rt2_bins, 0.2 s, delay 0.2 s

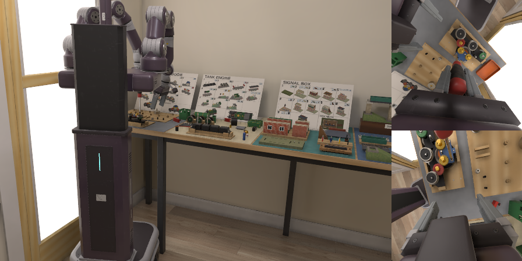R 367 -145 113, 9 29 -95, 96 -30 0, 94. L 410 -29 200, -1 0 -100, -24 97 0, 30. Base. Camera -1618 -545 507, 96 8 -26, 9 -100 3

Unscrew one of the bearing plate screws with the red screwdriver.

0 128 128 128 128 128 128 0 127 128 128 127 128 218 199 128 128 128
